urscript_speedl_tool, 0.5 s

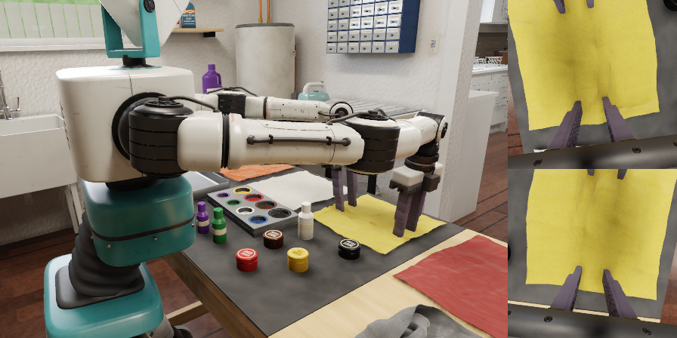R 356 434 817, -6 99 9, 83 0 56, 39. L 249 433 968, 8 99 -11, -83 0 -56, 39. Base. Camera 448, -1 31 95, 100 3 0

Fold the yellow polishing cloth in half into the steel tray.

speedl(in_tool([0.000, -0.002, 0.001, 0.00, 0.00, 0.00]), a=5) # right
rq_move(187) # right
speedl(in_tool([-0.001, 0.001, 0.001, 0.00, -0.01, 0.00]), a=5) # left
rq_move(186) # left
set_base([0.000, 0.000, 0.000])
